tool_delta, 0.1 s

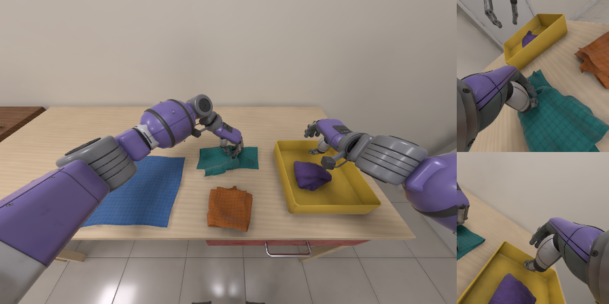R 261 339 346, 0 91 42, -1 -42 91, 39, tips 15 20 124, 21 74 125, 4 74 126, -12 75 121. L 10 456 404, 0 100 0, -100 0 5, 0, tips 16 -44 121, 21 -58 124, 4 -60 124, -13 -57 122. Base. Head 0 48. Camera 1292, 0 74 67, 100 0 0

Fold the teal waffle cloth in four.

R500500500500500500501t500500500i500500500m500500500r500500500 L500500512500500501501t501493497i500506498m500502499r500500500
